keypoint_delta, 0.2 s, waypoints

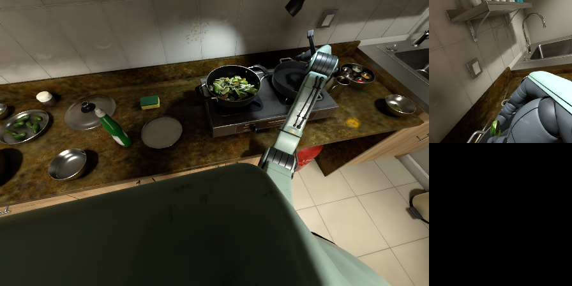R 392 424 716, -24 57 79, 94 -7 34, 9, tips 19 36 149, 21 75 151, 8 52 82, -14 49 73. Base. Head 76 58. Camera 1526, 0 85 53, 100 0 0

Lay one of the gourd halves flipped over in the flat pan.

R493522543520490515504492505t500505499i500495499m500500500r500500500
